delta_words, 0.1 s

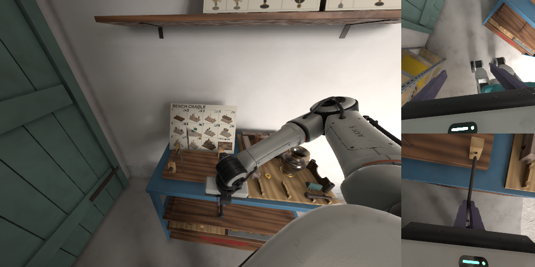R 83 528 278, 2 98 21, 99 0 -12, 9. L -318 254 -21, 0 100 0, 84 0 55, 128. Base. Head -33 35. Camera 602, 0 58 82, 100 0 0

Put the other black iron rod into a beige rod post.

R away 11 cw 1 close 9 B500500500
